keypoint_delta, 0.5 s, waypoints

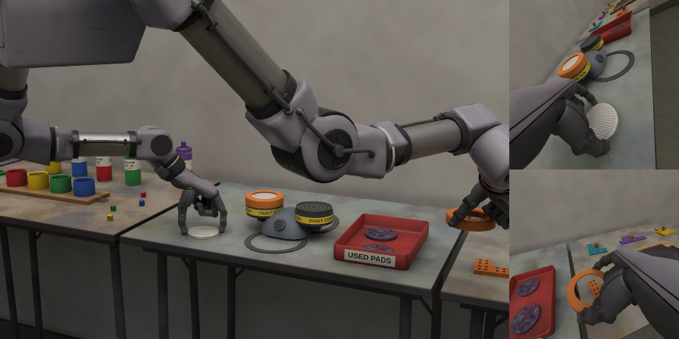R 389 378 1140, -35 78 52, 87 7 49, 51, tips 15 4 125, 25 95 126, 5 45 63, -12 43 56, -28 40 51. L -118 486 1406, 2 100 -5, -96 0 -27, 44, tips 15 -6 124, 24 -87 126, 5 -44 69, -11 -40 61, -27 -37 56. Base. Camera 499, 0 24 97, 100 1 0

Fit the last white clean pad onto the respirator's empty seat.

R500500500513501507487499492t506545492i495445490m500500500r500499500l500499500 L502468500514500503485501495t501492501i499508500m500499496r500499497l500500498 B500500500
